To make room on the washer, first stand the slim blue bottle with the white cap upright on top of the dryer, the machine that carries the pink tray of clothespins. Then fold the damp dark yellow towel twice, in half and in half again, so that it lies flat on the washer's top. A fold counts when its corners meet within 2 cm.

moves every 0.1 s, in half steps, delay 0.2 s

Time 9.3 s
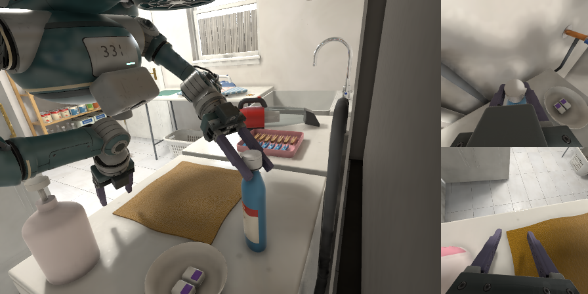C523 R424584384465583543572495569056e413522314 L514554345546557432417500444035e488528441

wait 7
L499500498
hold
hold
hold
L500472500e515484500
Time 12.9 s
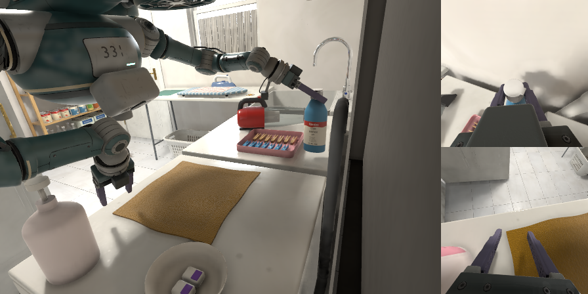C523 R424584384465583543572495569056e413522314 L578550439582557494493500400035e488514480

hold
hold
hold
L499502498500500500515
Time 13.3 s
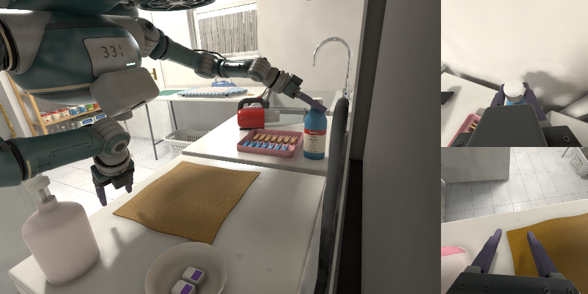C523 R424584384465583543572494569056e413522314 L578554439582557494493500400035e488515479

hold
hold
hold
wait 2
L489492500500500500510
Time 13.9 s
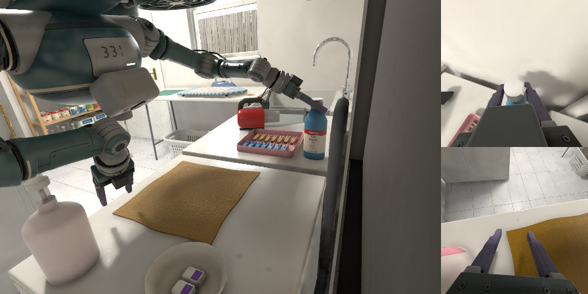C523 R424584384465583543572495569056e413522314 L578554439582557494493500400050e488515479

L470476502
L447460504
L426450500e482458547
L414462483502504505496
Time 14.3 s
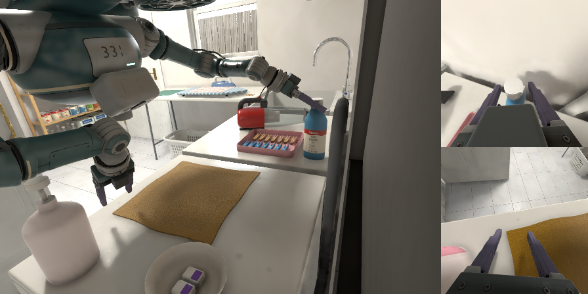C523 R424584384465583543572494569056e413522314 L574551439582557494493500400060e486513483

L413490457507512512500
L418518433510518517500
L424532422510520517500
L427538419510518517500
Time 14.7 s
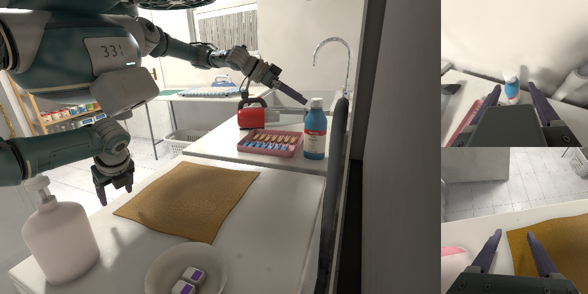C523 R424584384465583543572495569056e413522314 L558546434579561492488503401060e485509487

L427542419511520519500
L428540420511520519500
L428538420511520519500
L428538420510520517500e513532435
